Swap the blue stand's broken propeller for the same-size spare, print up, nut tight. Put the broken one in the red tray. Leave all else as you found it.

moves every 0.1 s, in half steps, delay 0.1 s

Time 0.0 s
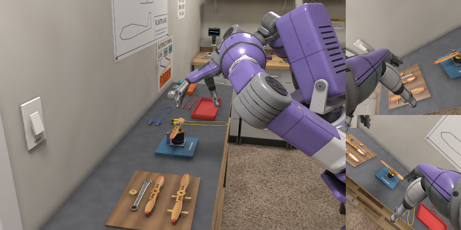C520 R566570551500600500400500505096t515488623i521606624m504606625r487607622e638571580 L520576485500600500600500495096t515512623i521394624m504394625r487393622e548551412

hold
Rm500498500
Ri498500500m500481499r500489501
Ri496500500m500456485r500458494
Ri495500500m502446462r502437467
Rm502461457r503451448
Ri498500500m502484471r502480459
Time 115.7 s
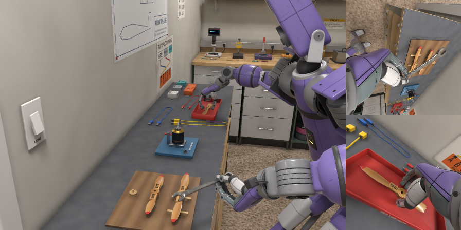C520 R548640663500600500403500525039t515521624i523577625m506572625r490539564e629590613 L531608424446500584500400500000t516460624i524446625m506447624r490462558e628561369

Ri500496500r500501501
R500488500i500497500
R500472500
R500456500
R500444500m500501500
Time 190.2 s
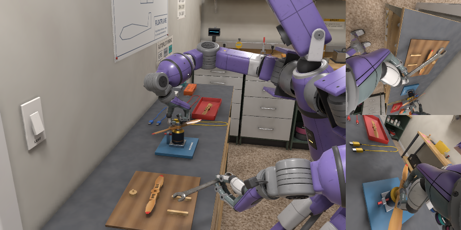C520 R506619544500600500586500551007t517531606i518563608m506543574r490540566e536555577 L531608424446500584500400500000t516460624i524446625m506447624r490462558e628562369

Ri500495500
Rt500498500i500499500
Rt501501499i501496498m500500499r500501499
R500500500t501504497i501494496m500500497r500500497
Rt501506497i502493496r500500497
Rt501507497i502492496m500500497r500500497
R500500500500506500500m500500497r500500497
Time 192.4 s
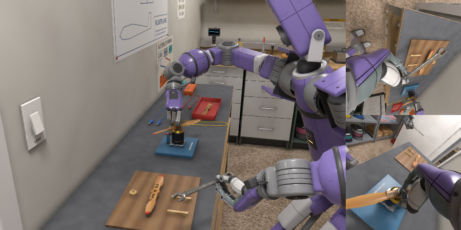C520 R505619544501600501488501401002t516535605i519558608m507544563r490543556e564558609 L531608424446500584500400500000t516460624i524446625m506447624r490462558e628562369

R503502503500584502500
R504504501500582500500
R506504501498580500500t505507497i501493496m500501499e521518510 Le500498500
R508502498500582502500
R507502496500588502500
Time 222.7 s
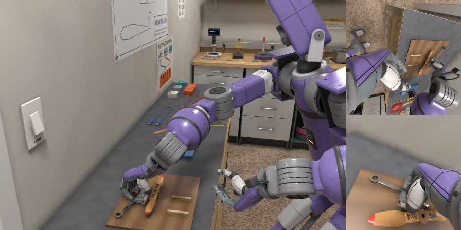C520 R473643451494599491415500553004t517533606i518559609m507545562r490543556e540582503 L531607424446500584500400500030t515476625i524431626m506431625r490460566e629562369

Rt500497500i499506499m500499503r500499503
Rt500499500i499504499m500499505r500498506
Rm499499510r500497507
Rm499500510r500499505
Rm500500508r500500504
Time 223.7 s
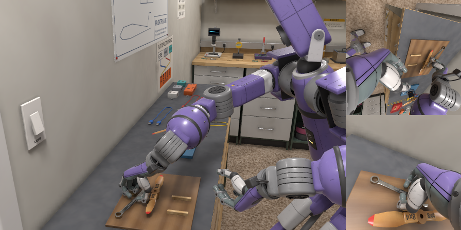C520 R473641451494599491415500553009t518530606i517565608m506543574r490540566e539581504 L531607424446500584500400500030t515476625i524431626m506431625r490460566e629562369

R500444502
R500422502
R506406509500498500500
R516398525502494500500e469444554
R527402547504490499500e464444579
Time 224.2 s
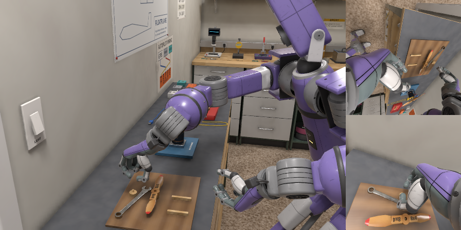C520 R474622452494599491415499552009t518530606i517565608m506543574r490540566e535573509 L531607424446500584501400500030t515476625i524431626m506431625r490460566e629562369

R540420569505486497500e464458600
R549432584505482497500e470466615
R554442589505482495500e481470611
R554440591507480494500e493448608
R554444591507480494500e502446604
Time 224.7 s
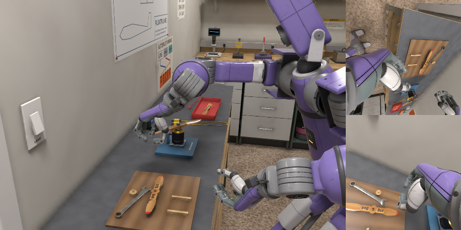C520 R486602472496600494408498539009t518530606i517565608m506543574r490540566e527562536 L531607424446500584501400500030t515476625i524431626m506431625r490460566e629562369

R554444587507480494500e512442602
R548450580507482494500e517446588
R541458567505486495500
R529468551503490495500
R519482533503494497500
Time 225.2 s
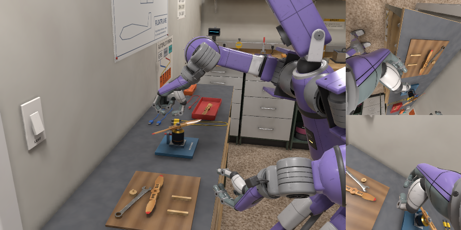C520 R499589492499600499403499524009t518530606i517565608m506543574r490540566e531548560 L531607424446500584501400500030t515476625i524431626m506431625r490460566e629562369

R509492514
hold
hold
hold
hold
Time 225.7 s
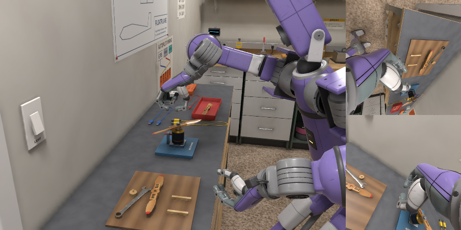C520 R500587495499600500403499522009t518530606i517565608m506543574r490540566e532548565 L531607424446500584500400500030t515476625i524431626m506431625r490460566e629562369

hold
hold
hold
hold
hold
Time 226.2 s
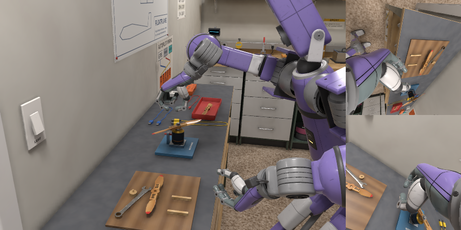C520 R500587495500600500403500522009t518530606i517565608m506543574r490540566e532548565 L531607424446500584500400500030t515476625i524431626m506431625r490460566e629562369

done
